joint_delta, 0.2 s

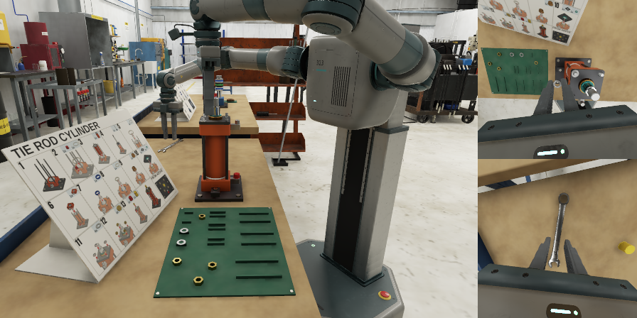R joints 109 82 -124 95 -89 74 -29, 483 -627 45, 0 0 -100, -66 76 0, 34. L joints 108 12 -93 91 -73 91 -121, 578 -29 274, 1 0 -100, -34 -94 0, 19. Torso joints 637. Base. Camera 962 745 430, -50 -80 -33, -85 53 1

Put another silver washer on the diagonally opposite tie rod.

R500500500500500501500500 L551457531518558516569481 B500500500
